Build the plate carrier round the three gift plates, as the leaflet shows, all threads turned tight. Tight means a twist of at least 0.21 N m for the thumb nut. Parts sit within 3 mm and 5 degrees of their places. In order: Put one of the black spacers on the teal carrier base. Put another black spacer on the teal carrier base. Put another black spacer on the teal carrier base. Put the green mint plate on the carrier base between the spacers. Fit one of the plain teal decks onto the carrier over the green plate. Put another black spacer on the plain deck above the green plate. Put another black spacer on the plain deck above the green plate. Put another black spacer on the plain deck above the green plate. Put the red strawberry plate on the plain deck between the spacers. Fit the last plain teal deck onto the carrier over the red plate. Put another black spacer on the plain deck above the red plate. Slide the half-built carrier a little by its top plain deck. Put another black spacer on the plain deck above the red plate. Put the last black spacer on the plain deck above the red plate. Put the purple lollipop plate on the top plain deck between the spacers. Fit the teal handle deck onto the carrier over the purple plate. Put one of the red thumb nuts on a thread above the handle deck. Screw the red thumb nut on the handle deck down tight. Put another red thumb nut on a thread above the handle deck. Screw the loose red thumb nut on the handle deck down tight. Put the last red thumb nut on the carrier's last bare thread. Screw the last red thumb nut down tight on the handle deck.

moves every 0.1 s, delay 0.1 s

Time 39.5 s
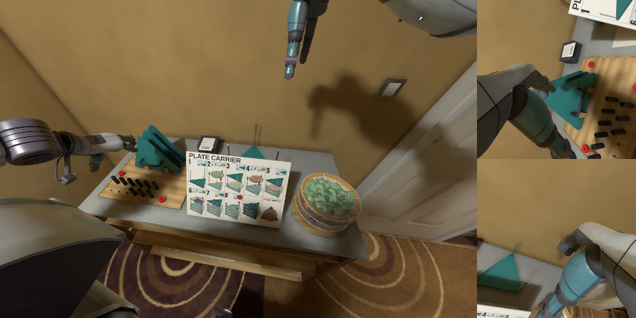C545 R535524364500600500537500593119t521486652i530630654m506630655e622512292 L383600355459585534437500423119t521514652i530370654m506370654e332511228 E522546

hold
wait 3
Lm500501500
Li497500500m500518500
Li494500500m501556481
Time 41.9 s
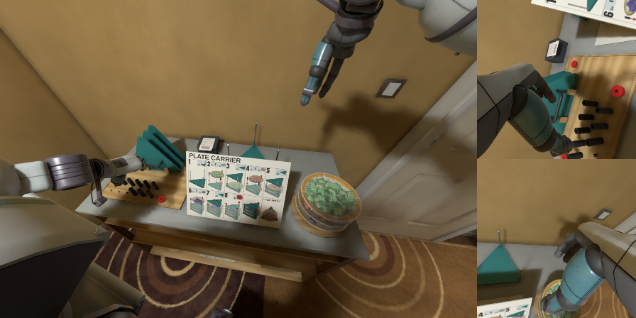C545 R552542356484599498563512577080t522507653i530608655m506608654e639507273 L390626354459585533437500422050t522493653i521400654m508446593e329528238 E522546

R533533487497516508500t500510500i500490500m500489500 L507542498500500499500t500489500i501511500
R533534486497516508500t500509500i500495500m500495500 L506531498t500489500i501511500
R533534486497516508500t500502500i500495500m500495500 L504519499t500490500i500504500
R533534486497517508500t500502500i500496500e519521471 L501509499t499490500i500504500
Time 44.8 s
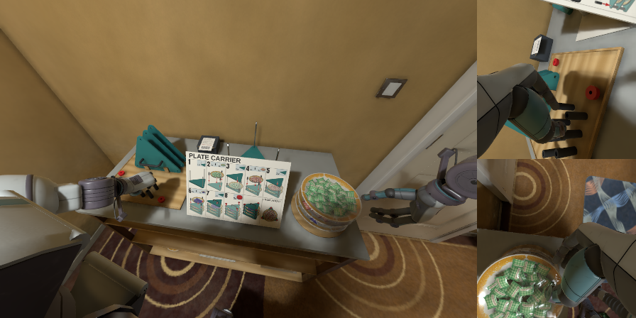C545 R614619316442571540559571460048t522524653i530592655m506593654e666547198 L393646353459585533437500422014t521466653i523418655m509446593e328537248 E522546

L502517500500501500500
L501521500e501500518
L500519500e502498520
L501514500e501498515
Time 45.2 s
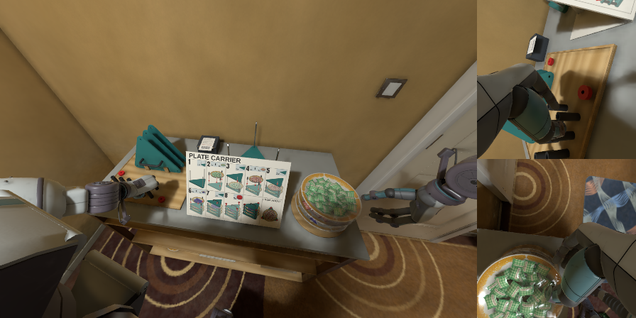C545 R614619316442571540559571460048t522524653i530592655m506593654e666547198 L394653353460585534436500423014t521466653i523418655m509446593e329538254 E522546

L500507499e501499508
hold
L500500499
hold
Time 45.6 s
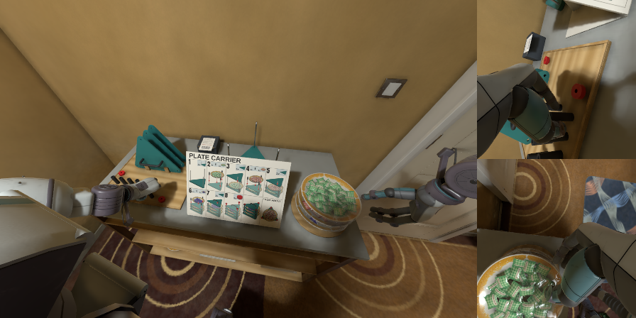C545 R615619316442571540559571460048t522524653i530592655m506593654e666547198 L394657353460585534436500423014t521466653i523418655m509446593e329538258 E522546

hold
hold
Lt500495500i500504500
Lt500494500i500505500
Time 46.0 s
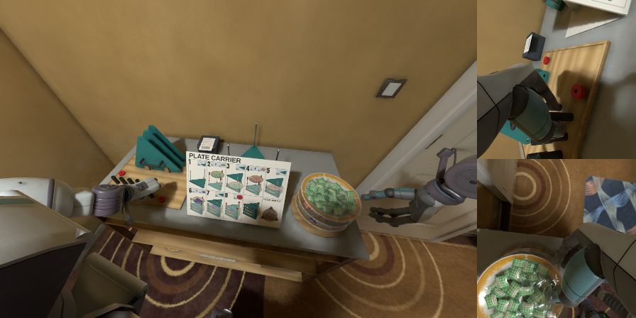C545 R615619316442571540559571460048t522524653i530592655m506593654e666547198 L394657353460585534436500423014t521466653i523418655m509446593e330538258 E522546

Lt500494500i500505500
Lt500495500i501505500
Lt500496500i501505500
Lt500495500i501505500
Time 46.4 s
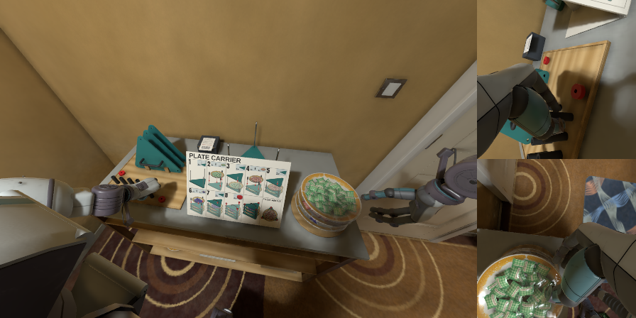C545 R615619316442571540559571460048t522524653i530592655m506593654e666547198 L394657353460585534436500423004t521459653i524424655m509446593e330538258 E522546

Lt500497499i500503499
Lt501494498i501506498m500500498
Lt501491497i501509497m500501496
hold
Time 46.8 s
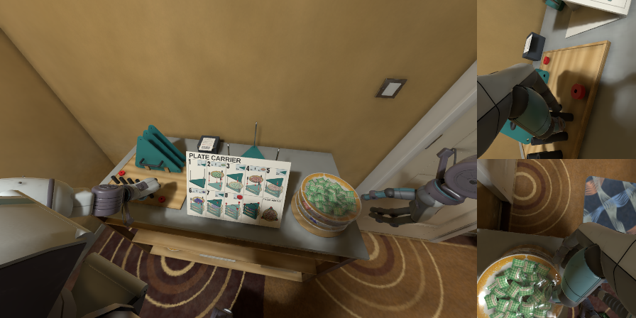C545 R615619316442571540559571460048t522524653i530592655m506593654e666547198 L394657353460585534436500423002t521458653i524426655m509446591e330538258 E522546

L500497500t501490497i501510497m500500496
L500491500m500500496
L501481501m500500496
L504468504m500500496
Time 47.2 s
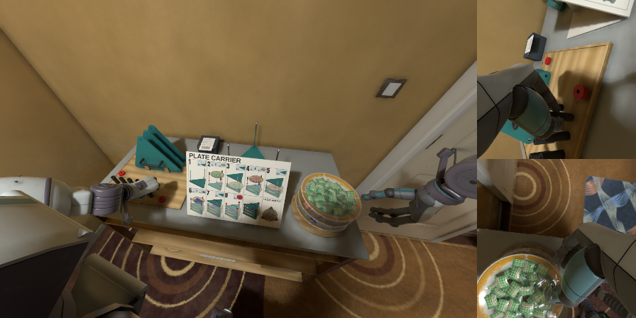C545 R615619316442571540559571460048t522524653i530592655m506593654e666547198 L394655353460585534436500423001t521458653i524426655m509446586e329537257 E522546

L512461508
L521461514500501500500m500500496
L528463519e502499514
L530464522500501501500e503503520
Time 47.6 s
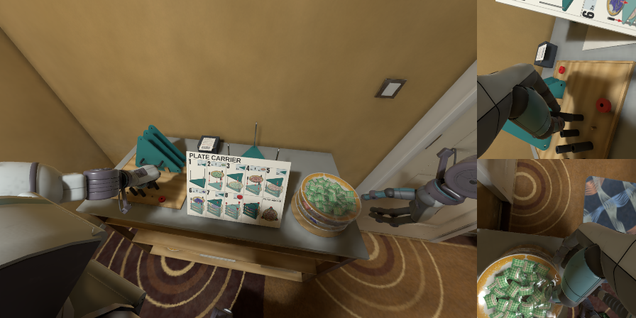C545 R615619316442571540559571460048t522524653i530592655m506593654e666547198 L401638358460585534435501424001t521458653i524426655m509446582e329533255 E522546

L531465523500501500500m500499498e503504523
L532465522500501500500
L533468522500502500500
L535472524
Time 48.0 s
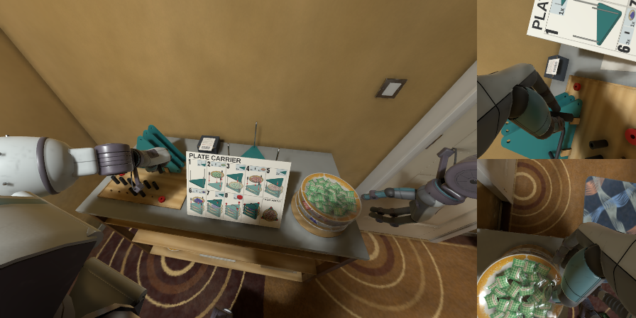C545 R615619316442571540559571460048t522524653i530592655m506593654e666547198 L414623367461585535434500425002t521457653i524426655m509445579e331534265 E522546

L537476526501502501500
L539479527
L541483528500502500500
L541486528500502500500
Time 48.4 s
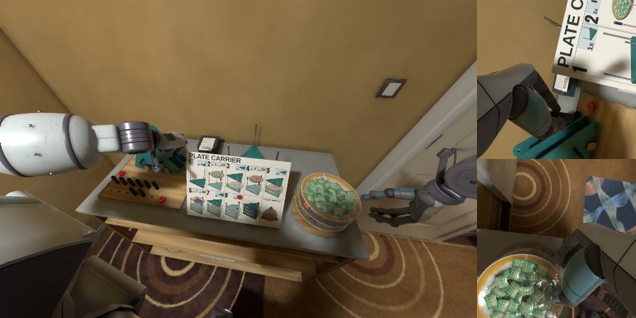C545 R615619316442571540559570460048t522524653i530592655m506593654e666547198 L431612379461585536432500426002t521457653i524426655m509445579e336537283 E522546

L542488528500502500500
L542490528501503500500
L542493528501503500500
L542495529501503500500e530501544
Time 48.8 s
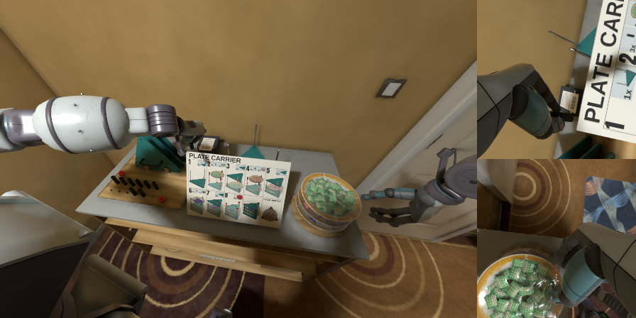C545 R615619316442571540559570460048t522524653i530592655m506593654e666547198 L449608391463585537430500429002t521457653i524426655m509445579e346540304 E522546

L543496529500503500500
L543496529500503500500
L543498528
L542498528501502500500
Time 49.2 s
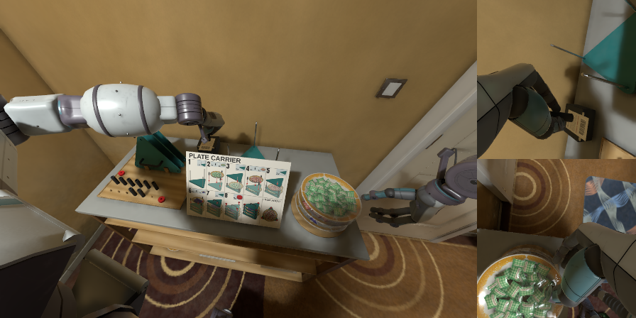C545 R614619316442571540559570460048t522524653i530592655m506593654e666547198 L468606403464585538427499432002t521457653i524426655m509445579e360540323 E522546

L542498529501503499500e536500532
L542498529501503499500e537498530
L543497529501503500500
L543498528501503500500
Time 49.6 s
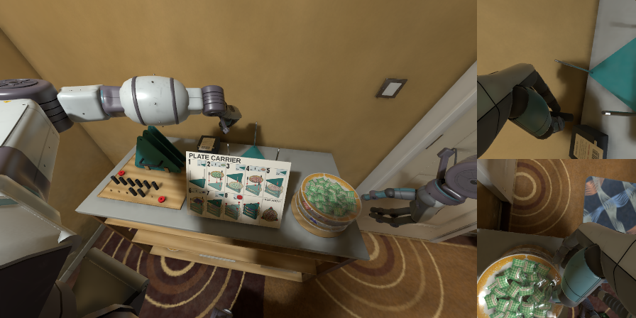C545 R615619316442571540559570460048t522524653i530592655m506593654e666547198 L487605416465585540425500434002t521457653i524426655m509445579e376541337 E522546

L543498528501503499500
L542498529500503499500e540500522
L542498529500503500500e541498521
L542498529501503500500e542499519
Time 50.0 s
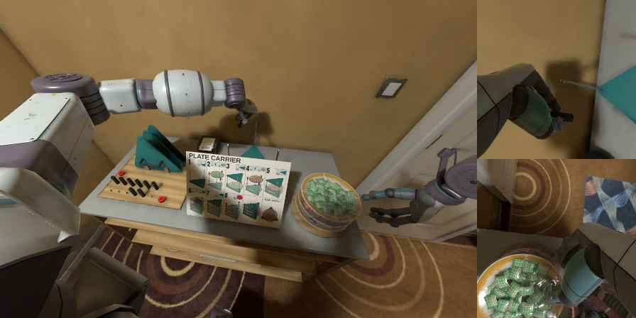C545 R615619316442571540559570460048t522524653i530592655m506593654e666547198 L505604429467585541422499437002t521457653i524426655m509445579e394541349 E522546

L541499527501503500500e540501516
L537497526501503499500e538501513
L529498521e530501509
L518499513501502499500
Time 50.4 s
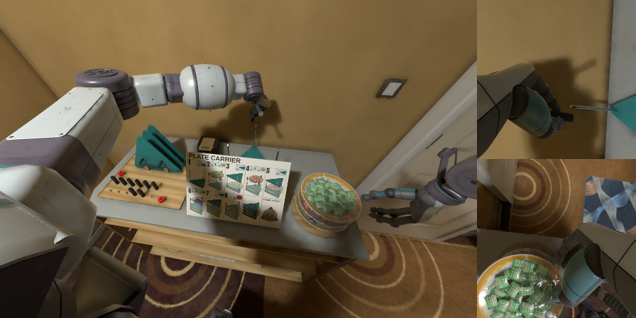C545 R614619316442571540559571460048t522524653i530592655m506593654e666547198 L522603440468585542420499440002t521457653i524426655m509445579e412541356 E522546

L509499507
L503500503
L500500501501500500500
hold
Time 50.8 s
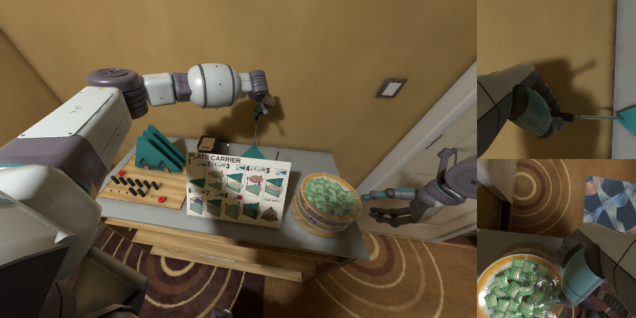C545 R615619316442571540559571460048t522524653i530592655m506593654e666547198 L527603443469585543419500441002t521457653i524426655m509445579e419541358 E522546

Lt502491498m500499499
hold
hold
Le501494500
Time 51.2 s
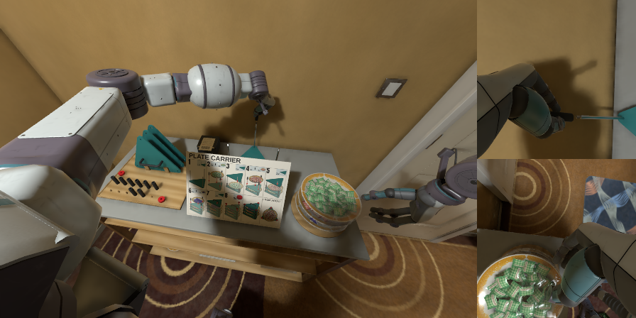C545 R614619316442571540559571460048t522524653i530592655m506593654e666547198 L527603443469585543419500441002t522458653i524426655m509444578e418541358 E522546

Le502484501
Le503477501
Le505476501
Le505474501
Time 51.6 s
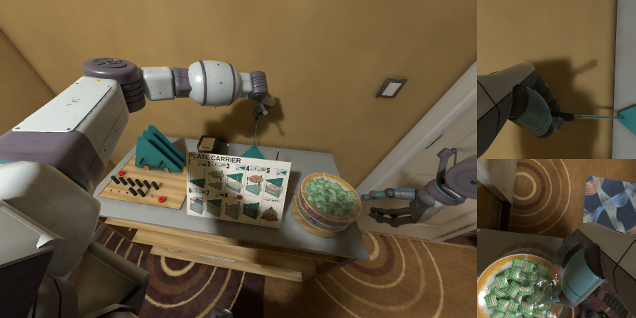C545 R615619316442571540559571460048t522524653i530592655m506593654e666547198 L527603443469585543419500441002t522458653i524426655m509444578e419536358 E522546

Le507474500
Le507477500
hold
hold
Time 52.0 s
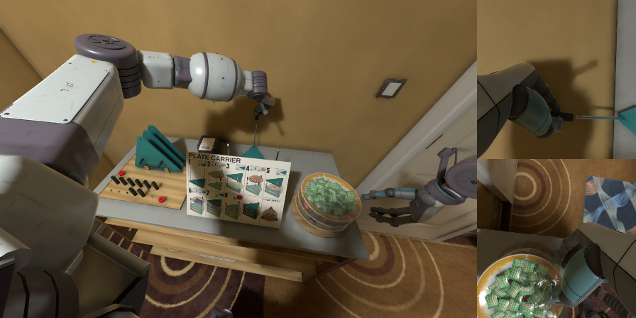C545 R615619316442571540559571460048t522524653i530592655m506593654e666547198 L527602444469584544419501441002t522458653i524426655m509444578e422525358 E522546

hold
hold
hold
hold
L500502498501500498500e497499499
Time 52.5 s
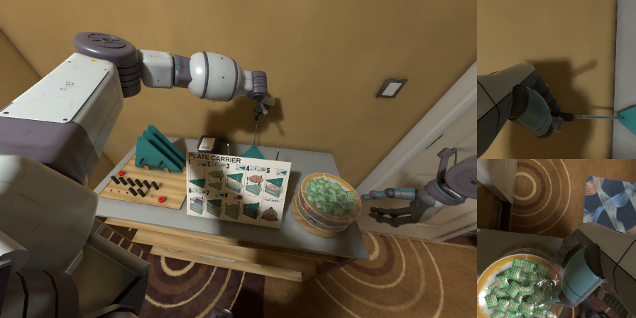C545 R615619316442571540559571460048t522524653i530592655m506593654e666547198 L527603443469585543419500441002t522458653i524426655m509444578e422524358 E522546

L500504495503500497500
L499506495504500497500
L499508497
L500508499501500499500
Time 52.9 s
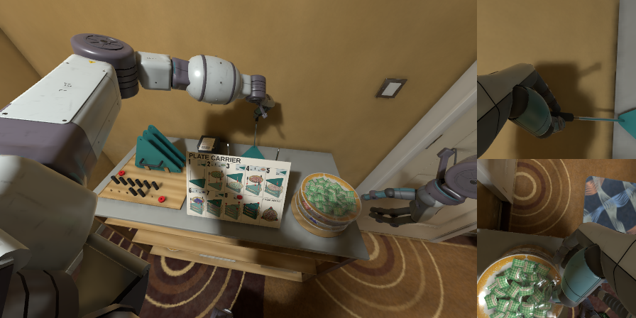C545 R615619316442571540559571460048t522524653i530592655m506593654e666547198 L527604442472584546419505441002t522458653i524426655m509444578e420525358 E522546

L501509500
L500517500
L500526500
L500538500e507518503
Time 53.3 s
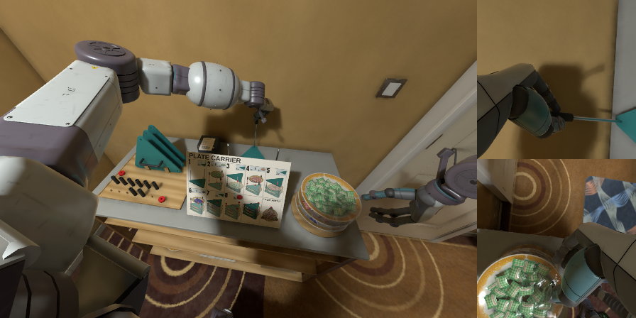C545 R615619316442571540559571460048t522524653i530592655m506593654e666547198 L527609442473584547419506441002t522458653i524426655m509444578e420529358 E522546

L500547500e509522503
L500552499e509528502
L500551500e509530501
L500550499e509530500
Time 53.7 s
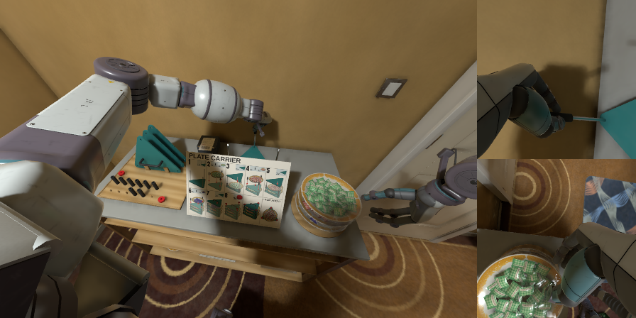C545 R614619316442571540559571460048t522524653i530592655m506593654e666547198 L527628442472584547419506441001t522457653i524427655m509444578e423538359 E522546

L499548499e509530499
L500537500e507523499
L500527499
L500519498t501493498i501508498
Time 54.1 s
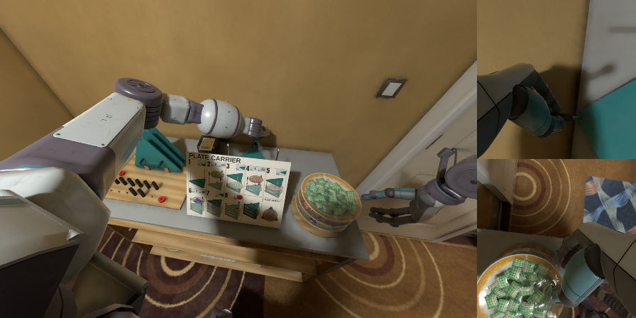C545 R615619316442571540559571460048t522524653i530592655m506593654e666547198 L527648442472584547419506441000t522457653i524427655m509444578e428550359 E522546

L500512500t501496499i501505499m500500501
L499506500t500497499i500504499m500500502
Lm500501503
Lm500501503
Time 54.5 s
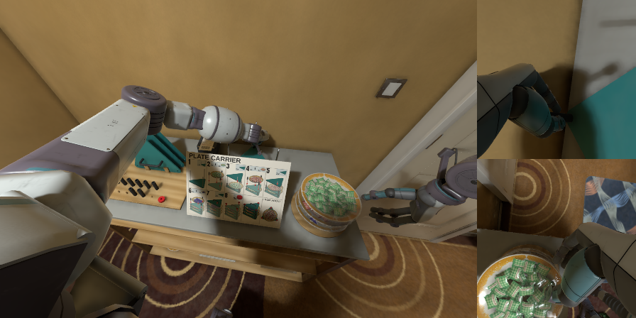C545 R615619316442571540559571460048t522524653i530592655m506593654e666547198 L527654442472584547419506441001t522457653i524427655m509444579e429554359 E522546

L500500500m500501503
Lt500504500i500497500
Lt501503499
hold
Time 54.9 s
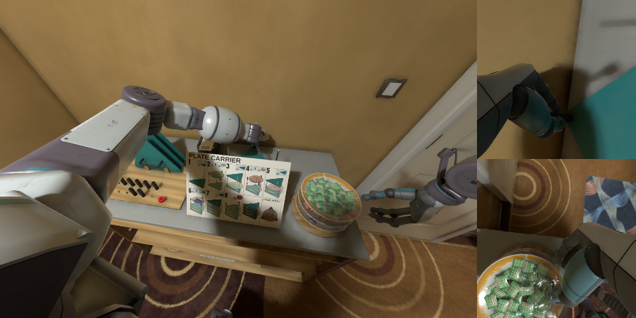C545 R614619316442571540559571460048t522524653i530592655m506593654e666547198 L527654441473584547419506441003t522458653i524425655m509445583e428554359 E522546

Lt500505500i500497500
Lt498507501i501497500
Lt498507501
Li501497500
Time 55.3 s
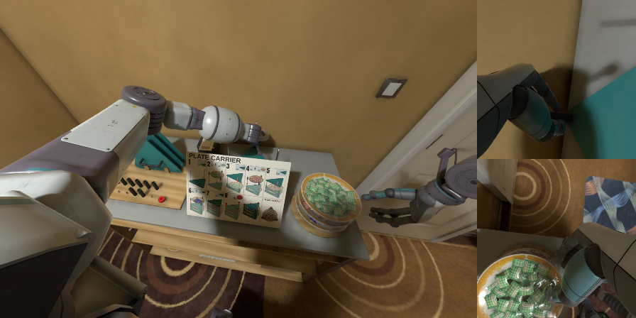C545 R614619316442571540559571460048t522524653i530592655m506593654e666547198 L527654441473584547419506441010t522464653i525422655m509445583e428554359 E522546

Li501497500
Li501497500
Li502497500
hold
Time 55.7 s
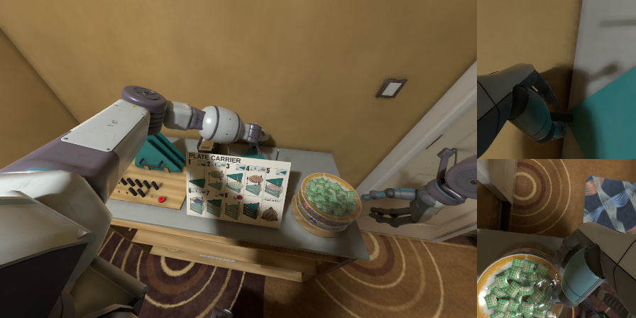C545 R614619316442571540559571460048t522524653i530592655m506593654e666547198 L527654441473584547419506441015t521467653i526418655m509445583e428554359 E522546

Li502498500
hold
L500499500i502500500
L500494500
L500486500
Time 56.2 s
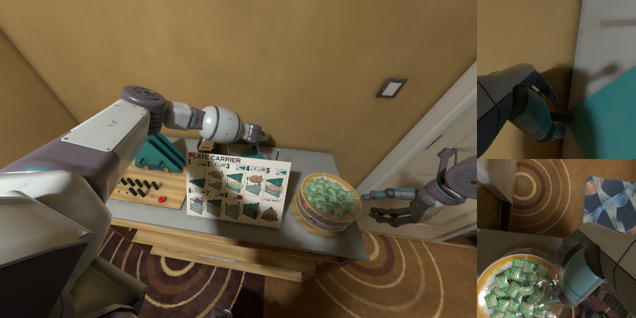C545 R614619316442571540559571460048t522524653i530592655m506593654e666547198 L527654441473584547419506441016t521467653i528416655m509445583e428554359 E522546

L500473501e495481501
L499461500e493474501
L500451500e491470501
L500450500e491470500
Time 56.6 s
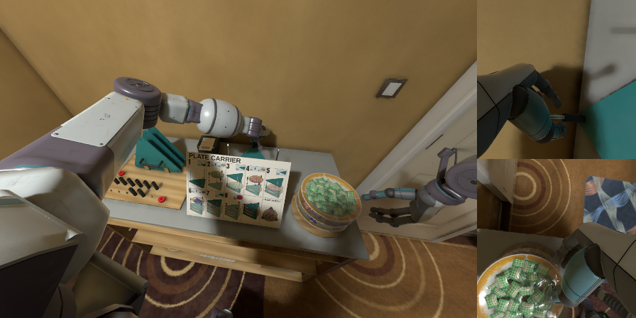C546 R615619316442571540559571460048t522524653i530592655m506593654e666547198 L527642442473584547419507442016t521467653i529416655m509445583e426547359 E522546

L499449501e491470500
L499447501e491468499
L497449498e490470497
L492451496e486473495
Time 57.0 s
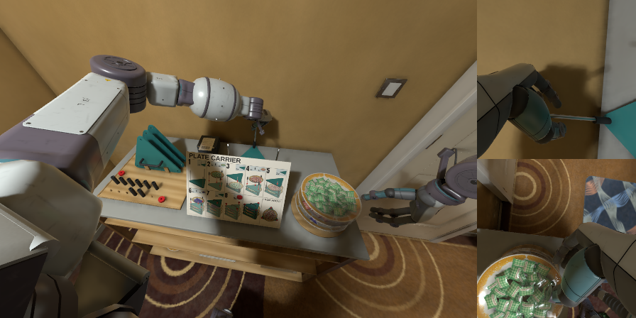C545 R614619316442571540559571460048t522524653i530592655m506593654e666547198 L527620442473584547419507442016t521467653i529416655m509445583e421534359 E522546

L478463489499498500500e474479491
L463481481e463488488
L455491478499498501500e456494485
L453496476499497501500e455497482
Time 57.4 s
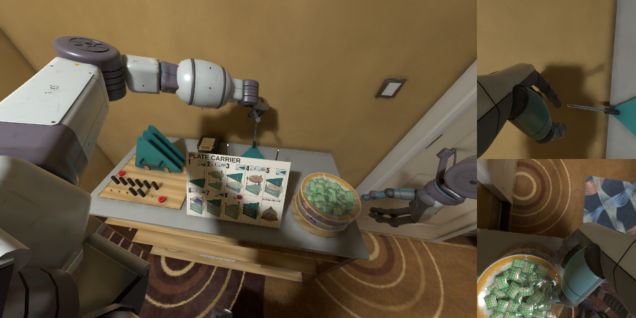C545 R614619316442571540558571460048t522524653i530592655m506593654e665547198 L517605437472584546420506440016t521467653i529416655m509445583e409525355 E522546

L453499475499497500500e455500480
L454498476499497500500e456500478
L453499475499497501500e457502476
L453498475499497501500e458502473
